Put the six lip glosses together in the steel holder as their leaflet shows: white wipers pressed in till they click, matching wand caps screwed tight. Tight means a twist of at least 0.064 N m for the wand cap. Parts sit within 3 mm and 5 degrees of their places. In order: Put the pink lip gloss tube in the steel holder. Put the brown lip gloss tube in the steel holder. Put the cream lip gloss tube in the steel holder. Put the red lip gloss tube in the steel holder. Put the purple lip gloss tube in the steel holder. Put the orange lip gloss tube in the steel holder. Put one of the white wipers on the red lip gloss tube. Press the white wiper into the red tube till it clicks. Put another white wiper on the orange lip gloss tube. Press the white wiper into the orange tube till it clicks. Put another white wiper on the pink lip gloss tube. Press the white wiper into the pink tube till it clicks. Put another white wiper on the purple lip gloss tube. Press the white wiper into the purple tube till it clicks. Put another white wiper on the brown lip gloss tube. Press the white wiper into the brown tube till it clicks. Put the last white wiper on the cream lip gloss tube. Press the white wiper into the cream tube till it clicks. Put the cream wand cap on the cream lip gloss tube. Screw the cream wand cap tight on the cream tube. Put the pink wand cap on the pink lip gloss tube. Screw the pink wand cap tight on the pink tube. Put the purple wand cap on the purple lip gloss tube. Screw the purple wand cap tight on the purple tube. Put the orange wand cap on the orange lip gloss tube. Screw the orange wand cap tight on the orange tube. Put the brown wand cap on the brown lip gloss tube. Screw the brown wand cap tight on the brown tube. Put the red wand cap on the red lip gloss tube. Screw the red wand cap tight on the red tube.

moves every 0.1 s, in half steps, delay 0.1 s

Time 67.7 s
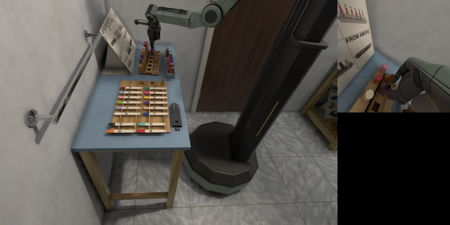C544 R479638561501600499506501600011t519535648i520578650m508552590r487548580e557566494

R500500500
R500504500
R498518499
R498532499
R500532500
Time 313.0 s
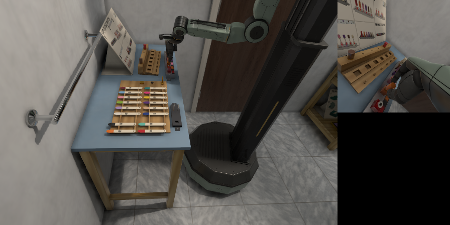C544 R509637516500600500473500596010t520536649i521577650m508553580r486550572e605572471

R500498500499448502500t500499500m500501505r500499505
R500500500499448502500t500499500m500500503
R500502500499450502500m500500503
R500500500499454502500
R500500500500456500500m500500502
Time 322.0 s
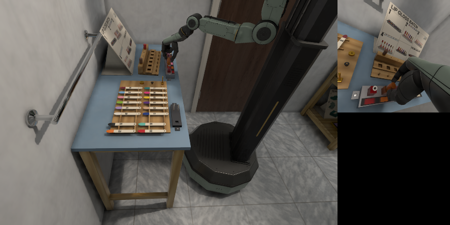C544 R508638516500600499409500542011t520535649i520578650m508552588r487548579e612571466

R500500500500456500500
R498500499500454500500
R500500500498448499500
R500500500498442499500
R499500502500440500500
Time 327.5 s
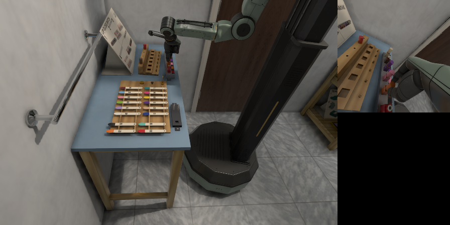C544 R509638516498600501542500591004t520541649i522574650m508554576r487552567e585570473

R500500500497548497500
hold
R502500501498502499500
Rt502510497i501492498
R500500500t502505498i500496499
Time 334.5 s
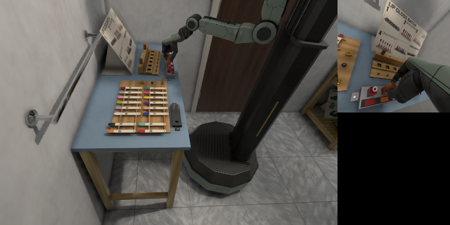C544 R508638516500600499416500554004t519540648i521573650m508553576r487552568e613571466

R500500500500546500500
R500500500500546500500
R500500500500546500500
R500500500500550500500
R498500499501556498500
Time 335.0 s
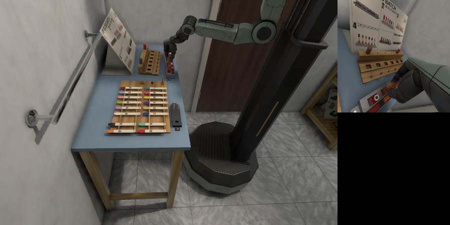C544 R509638516499600499447500585004t519540648i521573650m508553576r487552568e611572469

R498500499501562498500
R500500500500566500500t504515496i502486496m500501500r500500499
R500502500498574499500
R500502500499580497500
R501500498499574497500t507515496
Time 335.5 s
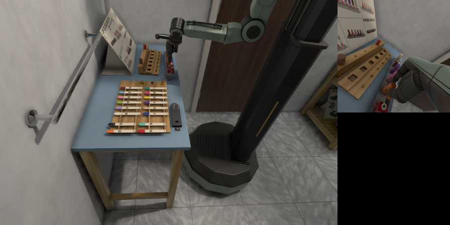C544 R509638516498600500506500600005t517539648i521572650m508554576r487552567e597572472

R501500498499564497500
R500500500497550497500
R500500500496538498500t510515496i502488496
R500500500498524499500
hold
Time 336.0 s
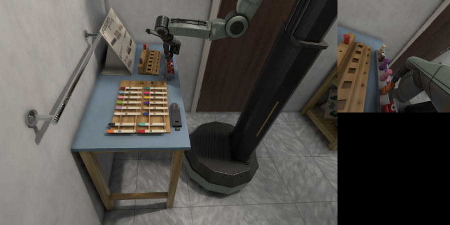C544 R509638516499600501557500582004t517540648i521572650m508554576r487552567e580569475

hold
R497502501498502499500t505513496i501490496
R497502501498504499500t502506499i500495499
R497502501498506499500t500499500i500500501
R497500501i500501500
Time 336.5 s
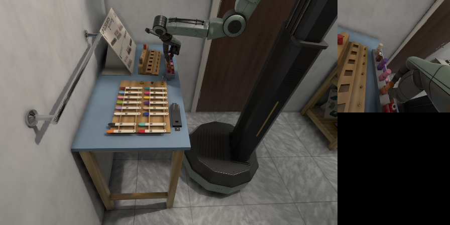C544 R509638516499600501562500579003t519541648i521572650m508554576r487552567e577569475

R499498502498502499500t501499500
R500494500t501499500i500501499
R496480498500492500500t501498500i500502500
R489470500500482500500t501494500i499506500m500499502r500499502
R467474497499474502500i499506500m500501504r500498506
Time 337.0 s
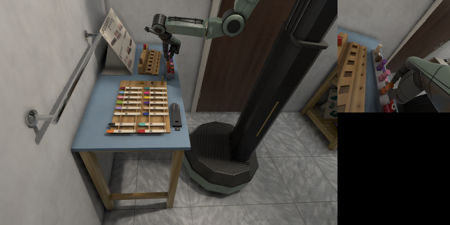C544 R508636516500600500562500579007t519538648i521574650m508554576r487552567e577569475

R442484493500468500500m500500506r500497509
R422494494500466500500i500501500m499499509r500498508
R412502493500466500500r500499506
R411506491500466500500m500500504
R409504490499466502500m500500503r500500502
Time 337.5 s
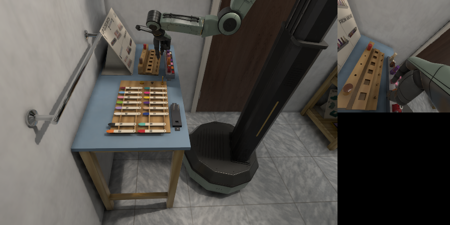C544 R492632515500600500536500593015t519533648i521580650m508553585r487548577e570566475

R410504493499466502500
R414504492499468502500r500500501
R431504493499474502500m500500502
R454502496501482503500
R477500499
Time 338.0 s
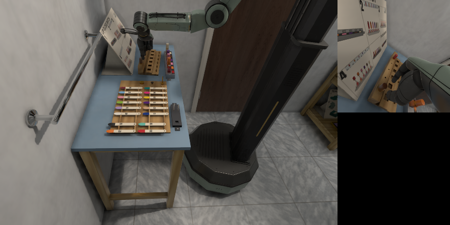C544 R468634512501600500507500600015t519532648i521580650m508553588r487548579e554559475

R494500500499498502500
hold
R502500501
R500502500
R500514500
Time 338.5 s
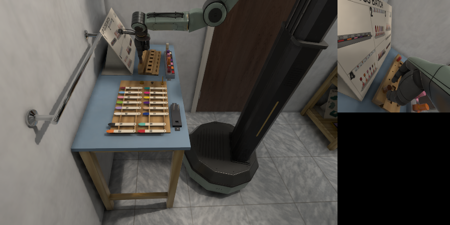C544 R465634512500600500503500600015t519532648i521580650m508553590r487548580e553559475

R500524500
R500526500
R500520500
R500512500
hold
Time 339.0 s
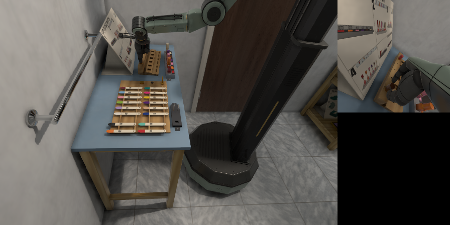C544 R465639512500600500503500600015t519532648i521580650m508553590r487548580e551558475

hold
hold
Rt500501500
R500502500t500504500i500496500
R500502500500498500500
R500500500500496500500t500504500i500496500
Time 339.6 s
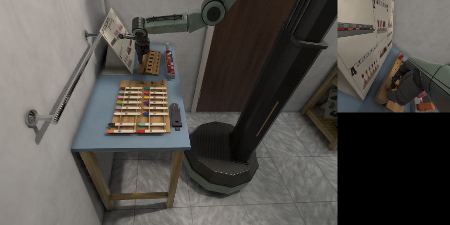C544 R465640512500600500503500600013t519534648i521579650m508553590r487548580e551557475

R500500500500498500500t500504500i500496500
R500498500i500496500
R500484500500488500500t500504500i500496500
R500468500500470500500t500502499i500497499
R500456500500456500500t501507498i501493498m500500497r500501497
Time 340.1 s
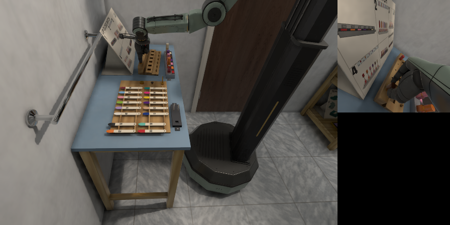C544 R465638512500600500498500600007t519538649i521574650m508553590r487548580e553559475

R502448501500448500500t501511496i502489496m500499496r500500496
R504448502499446502500t501512496
R507452503499446502500t501512497i502488497m500500496r500500497
R515460506500446500500m500500496r500500497
R524468510500446500500m500500496r500500497
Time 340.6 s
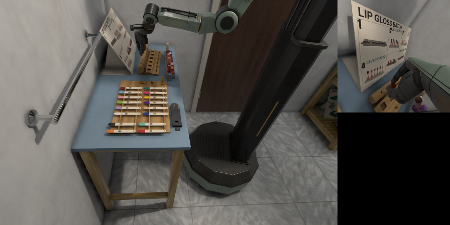C544 R466625512500600499451500587004t520539648i521573650m508552585r487548575e570566476

R537480515499450502500m500500496r500501497
R545490521499452502500m500500496r500501497
R546498526500456500500
R539500531500458500500m500500497r500501497
R532502537500458500500
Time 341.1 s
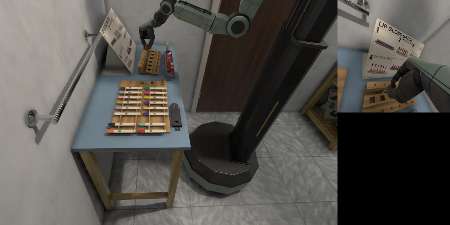C544 R476620517500600500417500555004t519539648i521573650m508552579r487549571e585570477

R529502540500460500500i502488496m500501498r500501498
R525500545500460500500m500501498r500501498
R522500550500458500500
R523500553500456500500
R524500556501454498500
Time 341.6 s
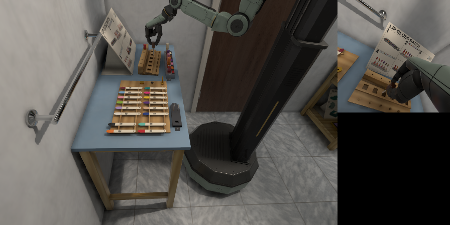C544 R484620529499600500402500518005t519539648i522572650m508554576r487551567e586570482

R525500560501452498500
R527500561499448497500
R536500559499444497500
R545500553500442500500
R558500544500438500500
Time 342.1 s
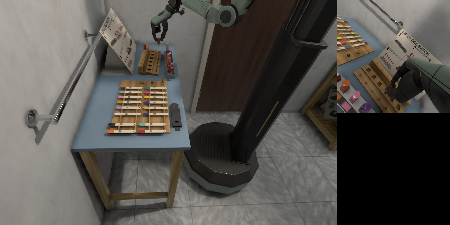C544 R492620545500600500405500469005t519539648i522572650m508554576r487551567e578565497

R564500533501436498500
R552506522501442498500
R530512512499452497500
R513510505500472496500
hold
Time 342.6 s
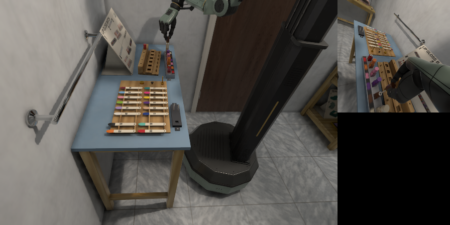C544 R505621553499600500435499424005t519539648i522572650m508554576r487551567e573558512

R502500496501498498500
hold
Rt502512497i501489496
R498508499501498498500
R498516499501496498500
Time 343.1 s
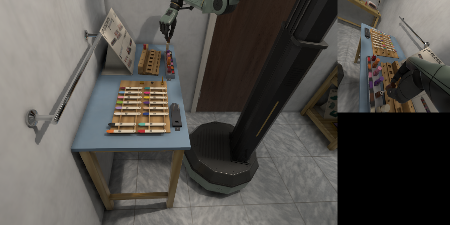C544 R506622553500600500439500421005t519539648i521572650m508554576r487551567e572558513

R498518499500496500500
R501518498500494500500
R501520498500486500500
R499524502500476500500
R499528502500470500500
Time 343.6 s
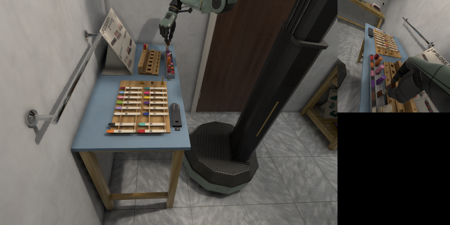C544 R506627553501600500445500417005t520539648i521573650m508554576r487551567e570556514

R497528501500468500500
R498526499500470500500
R500520500500476500500
R502514501500498500500
R500508500500524500500
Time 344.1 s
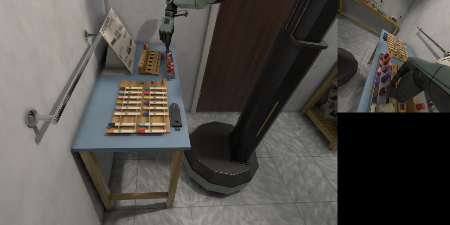C544 R505634553501600500470500405005t520539648i521573650m508554576r487551567e561547522

R501506498500536500500
R502506501502538501500
R502504501502552501500
R500502500500568500500
R500502500499570502500
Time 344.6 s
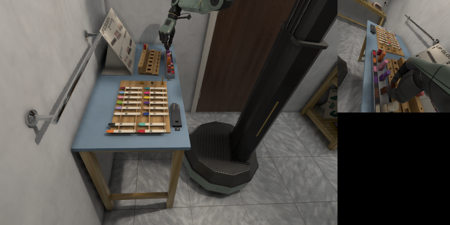C544 R505636553501600500439501421005t520539648i521573650m508554576r487551567e570555515

R500504500501556503500
R502506501502548501500
R501504503502556501500
R500504500500568500500
R501502498500570500500
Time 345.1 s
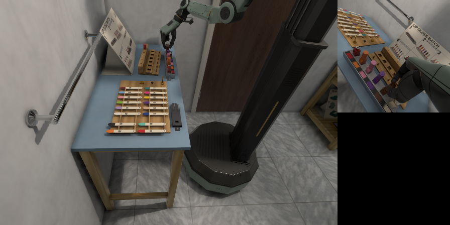C544 R505637554501600499406501467005t520539648i521573650m508554576r487551567e582565500

R503502499502564501500
R500502500502560501500
R500502500502558501500
R500502500502554501500
R500502500502550501500
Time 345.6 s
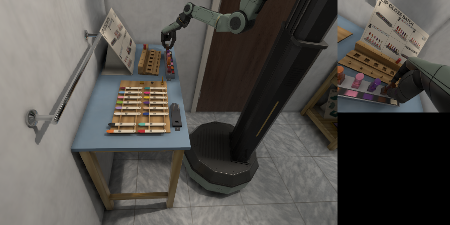C544 R506637554500600499404501528005t520539648i521573650m508554576r487551567e591570485

R500502500503548499500
R501502498503548499500
R500502500500548500500
R500502500500548500500
R501502498500548500500
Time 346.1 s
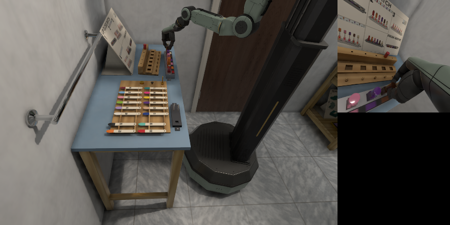C544 R506637554500600499428501569005t520539648i521573650m508554576r487551567e594571479

R501502498500548500500
R500502500501550498500
R500502500501552498500
R500502500500552500500
R500502500500556500500
